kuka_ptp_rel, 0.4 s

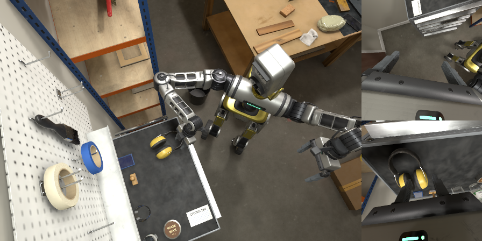R joints 99 64 -88 126 -104 97 -83, 416 -276 131, 34 -21 -92, 59 81 4, 52. L joints 160 44 -108 83 -50 105 -26, 365 228 468, 35 -17 -92, -89 -37 -27, 110. Torso joints 472. Camera 672 -156 1355, -29 -13 -95, -42 91 0

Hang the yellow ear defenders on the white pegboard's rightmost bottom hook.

R: PTP_REL {A1 -1.99, A2 -0.19, A3 -1.19, A4 -0.89, A5 -1.23, A6 -1.52, A7 -1.72}
